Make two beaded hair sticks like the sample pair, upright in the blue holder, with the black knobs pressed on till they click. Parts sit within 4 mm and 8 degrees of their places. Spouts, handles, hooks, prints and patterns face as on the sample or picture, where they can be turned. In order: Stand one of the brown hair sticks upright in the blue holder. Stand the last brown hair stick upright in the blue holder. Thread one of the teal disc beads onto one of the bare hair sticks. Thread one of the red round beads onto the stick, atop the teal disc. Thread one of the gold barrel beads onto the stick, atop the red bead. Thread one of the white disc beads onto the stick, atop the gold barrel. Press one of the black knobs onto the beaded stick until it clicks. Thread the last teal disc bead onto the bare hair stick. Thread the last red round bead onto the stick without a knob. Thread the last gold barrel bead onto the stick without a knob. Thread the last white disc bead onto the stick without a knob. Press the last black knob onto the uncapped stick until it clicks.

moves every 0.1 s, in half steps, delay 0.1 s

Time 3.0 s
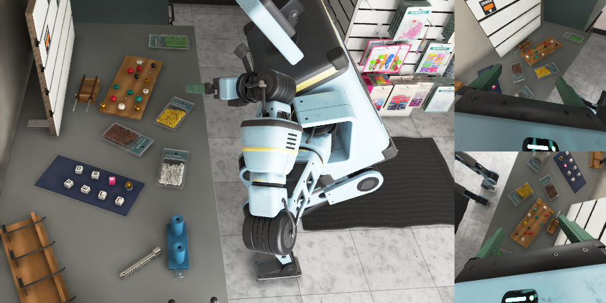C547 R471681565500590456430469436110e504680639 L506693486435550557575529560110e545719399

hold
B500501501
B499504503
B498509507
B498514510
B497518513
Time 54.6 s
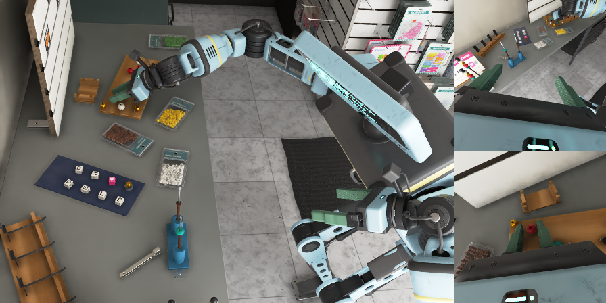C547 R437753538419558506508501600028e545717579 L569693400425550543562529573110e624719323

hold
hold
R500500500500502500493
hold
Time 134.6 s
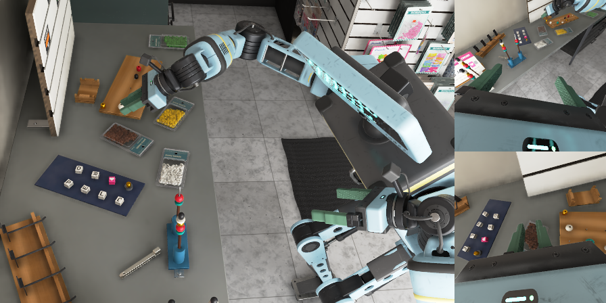C547 R449733506420560495492498600024e539713570 L569693400425550543562529573110e624719323

R451534588498522502500e505514509
R454534574499522504500
R462540556501520504500
R474534530500516502500
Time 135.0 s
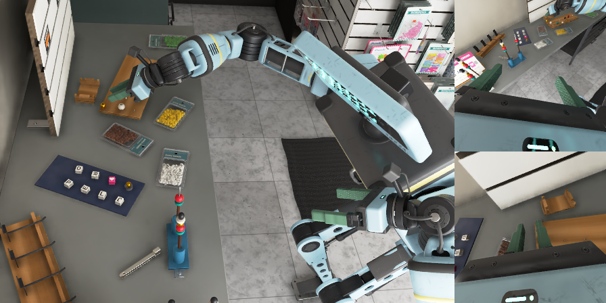C547 R439740526419558507508499600024e540716572 L569693400425550543562529573110e624719323

R485524510500510502500
R494510501
hold
hold
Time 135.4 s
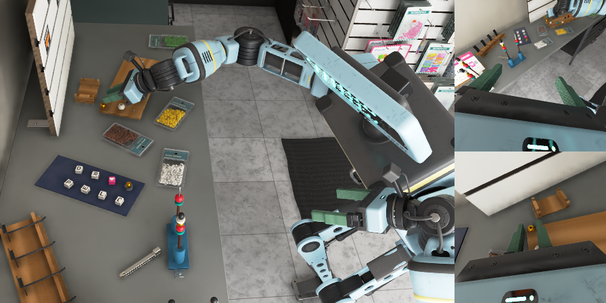C547 R435746530419557514516499599024e539718570 L569693400425550543562529573110e624719323

R496508499498502500500
R491518497
R488526498
R484530500
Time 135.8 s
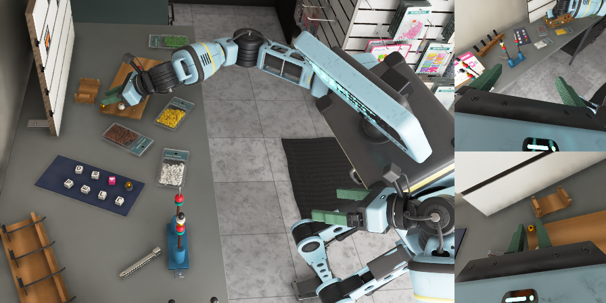C547 R433748529419557514517500599024e538719570 L569693400425550543562529573110e624719323

R486528500
R490524501
R494514501498500500500
hold
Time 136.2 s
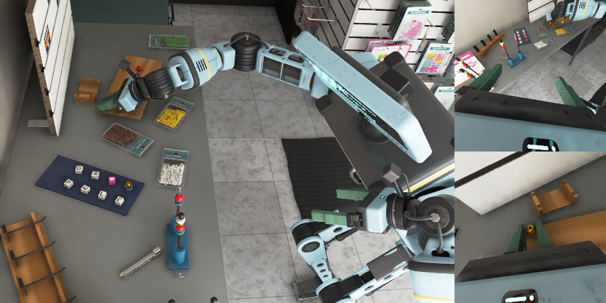C547 R431754530419557514517500598024e537722567 L569693400425550543562529573110e624719323

hold
R500502500500500500493
hold
R500500500500500500493
